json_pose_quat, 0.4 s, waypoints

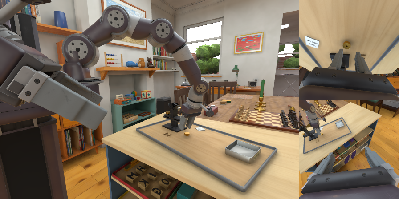R 372 53 277, 36 70 -62, 88 -47 -3, 94. L 273 571 58, -34 8 -94, -34 -94 4, 38. Base. Camera 586 -56 326, -65 74 -18, 76 65 -3
{"right": {"position": [0.372, 0.053, 0.277], "rotation": [0.237, -0.775, -0.456, -0.369], "gripper": 0.094}, "left": {"position": [0.273, 0.571, 0.058], "rotation": [0.008, -0.969, 0.172, 0.175], "gripper": 0.038}, "base": [0.000, 0.000, 0.000]}

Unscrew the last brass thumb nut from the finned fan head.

{"right": {"position": [0.371, 0.053, 0.277]}, "left": {"position": [0.227, 0.542, 0.082], "rotation": [-0.030, -0.898, 0.425, 0.109], "gripper": 0.035}}
